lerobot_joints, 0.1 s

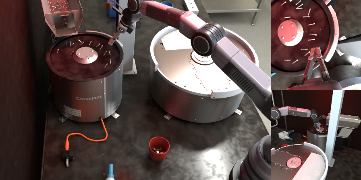R joints 6 65 33 17 58 143, 703 -22 277, 43 20 -88, 42 -91 0, 0. Camera 80 708 1017, 39 -57 -73, -79 -61 6
{"j1.pos": 5.7, "j2.pos": 65.3, "j3.pos": 33.2, "j4.pos": 16.8, "j5.pos": 57.9, "j6.pos": 143.3, "grip.pos": 0}

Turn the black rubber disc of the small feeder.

{"j1.pos": 5.4, "j2.pos": 68.0, "j3.pos": 30.9, "j4.pos": 16.7, "j5.pos": 57.1, "j6.pos": 143.5, "grip.pos": 0}
